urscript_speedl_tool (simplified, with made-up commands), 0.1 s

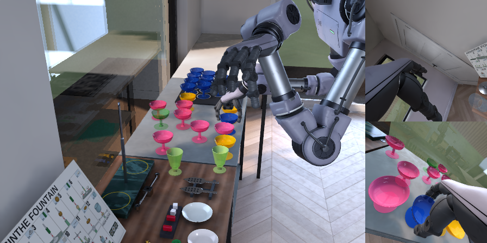R 184 696 1460, 0 100 0, -93 0 37, 68, tips 15 5 124, 24 88 126, 5 87 125, -11 40 66, -27 38 59. L 104 286 697, -11 81 -57, 69 48 54, 96, tips 15 12 123, 26 -105 124, 5 -106 125, -16 -106 122, -40 -102 103. Base. Camera 762, -1 44 90, 100 1 0

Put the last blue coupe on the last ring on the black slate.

right: speedl(in_tool([0.000, 0.000, -0.009, 0.00, 0.00, 0.00]), a=5)
right: rq_move(120)
right: set_thumb([0.004, 0.027, 0.000])
right: set_index([-0.005, -0.013, 0.002])
right: set_middle([0.000, -0.014, 0.000])
right: set_ring([0.000, 0.000, 0.000])
right: set_little([0.000, 0.000, 0.000])
left: speedl(in_tool([0.000, 0.000, 0.000, 0.00, 0.00, 0.00]), a=5)
left: rq_move(0)
left: set_thumb([0.000, 0.000, 0.000])
left: set_index([0.000, 0.000, 0.000])
left: set_middle([0.000, 0.000, 0.000])
left: set_ring([0.000, 0.000, 0.000])
left: set_little([0.000, 0.000, 0.000])
set_base([0.000, 0.000, 0.00])
